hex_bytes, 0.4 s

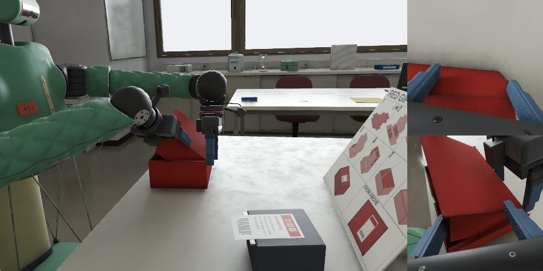R -93 246 820, 32 60 74, 93 -4 -37, 82. L 16 316 862, -2 98 -21, -13 -21 -97, 99. Base. Camera 1142, -1 28 96, 100 3 0

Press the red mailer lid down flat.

77B6EA8CD8E482F4E91CF7FE804800800800800198800800800
